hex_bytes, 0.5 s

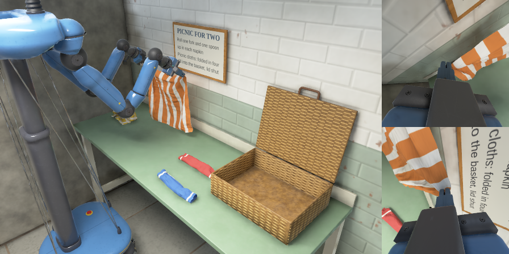R -67 526 1636, 57 64 51, 48 -76 43, 2. L -280 524 1873, 57 64 51, 13 54 -83, 2. Base. Camera 1772, -1 47 88, 100 3 0

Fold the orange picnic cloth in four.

7DD8047F2800800800F6A7EC7E77FF7FF808C6EF77800800800
